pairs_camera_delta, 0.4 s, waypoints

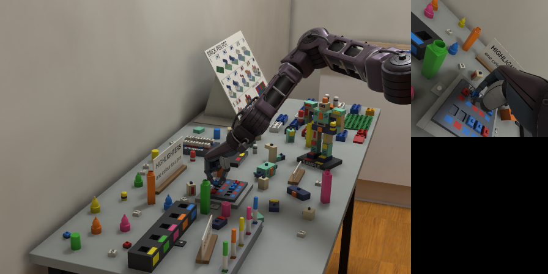R 29 117 1682, -1 94 34, -94 -12 32, 3, tips 12 28 104, 13 50 105, 5 38 52, -9 35 47, -18 35 43. Base. Camera 1519, 1 -94 -35

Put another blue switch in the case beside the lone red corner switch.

position x=-2 y=+8 z=+6 rotation rx=+0.4 ry=+2.8 rz=+1.0 grip=-2 thumb thumb_x=+1 thumb_y=+13 thumb_z=-5 index index_x=+2 index_y=-12 index_z=-5 middle middle_x=+0 middle_y=+0 middle_z=+0 ring ring_x=+1 ring_y=-1 ring_z=+1 little little_x=+1 little_y=-1 little_z=+1 | base forward=+0 left=+0 turn_left=+0.0
